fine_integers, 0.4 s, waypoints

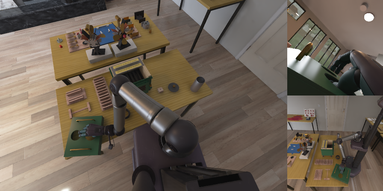R 202 516 54, 7 84 -54, 4 54 84, 23, tips 15 28 124, 24 66 125, 6 66 125, -10 40 66, -22 39 60. Base. Camera 5 147 881, 46 -7 -88, -14 -99 0
20246,51632,5367,1130,27215,14803,2336,1497,2770,12439,2350,6618,12528,624,6595,12507,-976,3987,6587,-2156,3925,5954,0,0,0

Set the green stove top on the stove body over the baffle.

20239,51653,5371,1128,27214,14803,1039,1500,3520,12443,2355,5898,12538,624,5870,12518,-1006,3986,6662,-2057,3902,5915,8,0,0
